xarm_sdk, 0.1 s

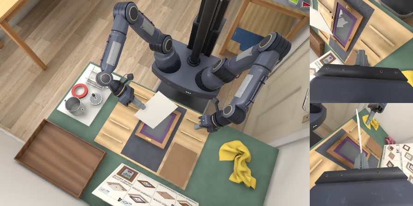R 482 -86 169, -1 83 -55, 68 41 60, 0. L 437 190 115, 25 -45 -86, -42 75 -52, 0. Base. Camera 776 136 1113, -33 -17 -93, -46 89 0
right.set_servo_cartesian([481.7, -85.6, 168.6, 132.5, -35.1, 153.0])
right.set_gripper_position(4)
left.set_servo_cartesian([437.1, 190.2, 115.3, -148.8, -0.1, -151.0])
left.set_gripper_position(0)
base.move(0.0, 0.0, 0.0)

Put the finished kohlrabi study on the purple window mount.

right.set_servo_cartesian([494.2, -62.1, 154.0, 125.7, -16.0, 169.1])
right.set_gripper_position(0)
left.set_servo_cartesian([437.3, 190.4, 114.9, -149.1, 0.0, -151.1])
